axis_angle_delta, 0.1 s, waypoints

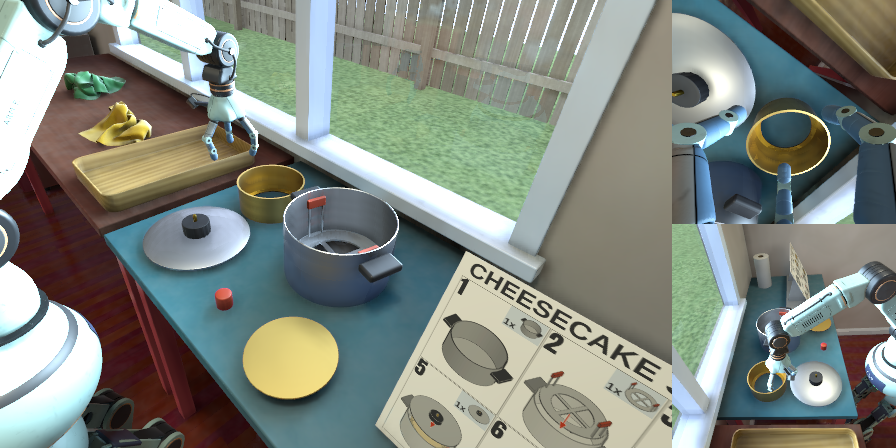R 556 -33 174, 6 -1 -100, 96 -27 6, 95, tips 0 -55 147, 48 28 146, -48 28 147. Base. Camera -197 -688 646, 74 33 -59, 45 -89 6

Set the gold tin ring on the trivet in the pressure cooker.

position: 3.0 -7.6 -2.7; rotation: 0.01 0.99 0.16 3.0; gripper: 9.5; thumb: 0.0 -0.1 0.0; index: 0.0 0.0 0.0; middle: 0.0 0.0 0.0
base: 0.0 0.0 0.0
